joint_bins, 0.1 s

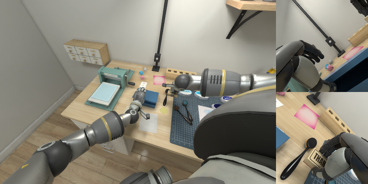R joints 27 80 -40 116 29 -68 93, 492 -441 843, 0 0 -100, 71 -70 0, 25, tips 13 19 104, 18 57 105, 3 57 105, -11 56 102, -23 54 92. L joints 63 -1 -95 72 -46 -36 104, 568 -272 826, 50 -50 -71, -50 50 -71, 57, tips 13 -4 104, 17 -74 105, 4 -74 105, -10 -74 102, -23 -76 92. Torso joints 224. Camera 202 -37 1323, 61 -32 -73, -47 -88 0

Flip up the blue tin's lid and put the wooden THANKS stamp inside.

128 128 128 128 128 128 128 34 128 128 128 128 128 128 128 128 128 128 128 128 128 128 128 129 128 129 129 117 126 137 175 128 127 128 128 128 128 128 128 128 128 128 128 128 128 128 128
